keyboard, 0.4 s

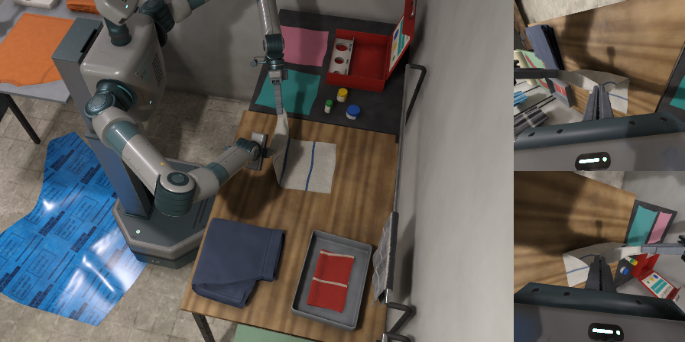R 13 1452 1025, 31 79 54, 21 -61 77, 2. L 58 1452 1223, 9 78 -62, 8 62 78, 2. Base. Camera 2436, -2 84 54, 100 2 0

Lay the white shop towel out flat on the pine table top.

R> a36 f34 w7 i1 j1 z3 L> a36 f34 w8 j1 z3
